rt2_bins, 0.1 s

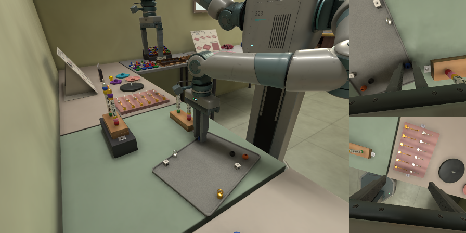R 459 -422 254, 0 0 -100, 0 -100 0, 128. L 570 32 22, 0 0 -100, -14 -99 0, 26. Base. Camera 970 408 400, -53 -70 -47, -78 62 -4

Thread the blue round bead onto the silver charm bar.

0 128 128 128 128 128 128 0 128 128 128 128 128 128 230 128 128 128
